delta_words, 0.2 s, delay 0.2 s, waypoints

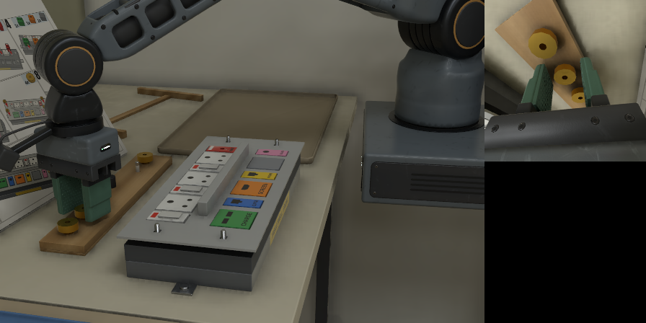R -210 349 780, 1 100 0, -85 1 52, 38. Base. Camera 381, 0 35 94, 100 1 0

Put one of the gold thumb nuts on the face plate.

R right 0 tipaway 0 close 36 B500500500
